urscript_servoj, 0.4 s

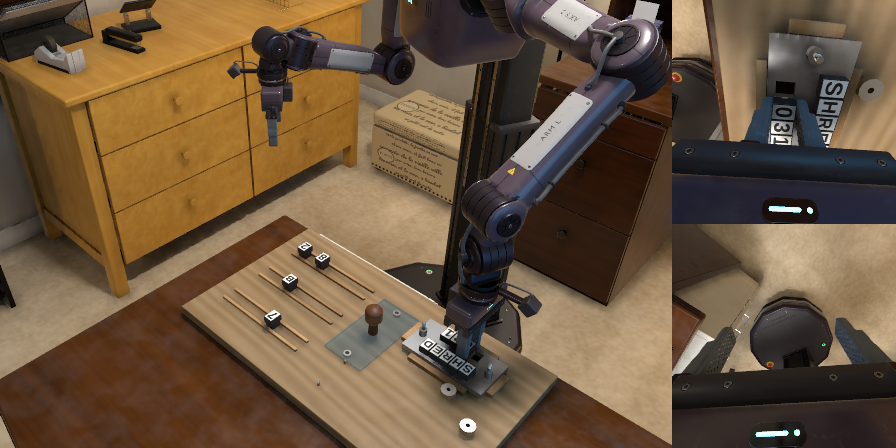R joints -2 0 -12 114 -2 -112 33, 418 -146 892, 0 0 -100, -34 -94 0, 110. L joints 54 94 -95 92 -49 1 24, 283 562 811, 0 0 -100, 90 44 0, 25. Torso joints 783. Base. Camera 778 1218 1656, -28 -75 -60, -94 35 1
servoj([-0.0264, -0.0056, -0.2077, 1.9863, -0.0262, -1.9578, 0.5798]) # right
rq_move(0) # right
servoj([0.9485, 1.6477, -1.6653, 1.6020, -0.8508, 0.0228, 0.4175]) # left
rq_move(197) # left
set_torso([0.783])
set_base([0.000, 0.000, 0.0000])

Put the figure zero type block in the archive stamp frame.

servoj([0.9484, 1.6479, -1.6656, 1.6018, -0.8502, 0.0219, 0.4177]) # left
rq_move(162) # left
set_base([0.000, 0.000, -0.0002])
